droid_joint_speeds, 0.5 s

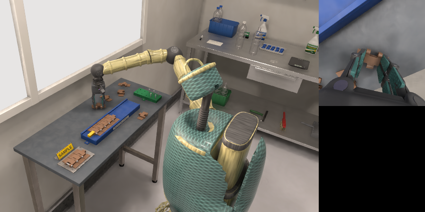R joints 120 35 62 95 114 79 -83, 786 -144 39, 0 1 -100, 71 70 1, 42. Torso joints 473. Base. Camera -268 1087 1100, 38 -75 -55, -86 -50 9

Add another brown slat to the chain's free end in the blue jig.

[0.22, 0.08, -0.03, 0.26, 0.11, 0.03, 0.66, 0.71, 0.000, 0.000, 0.000, 0.000]
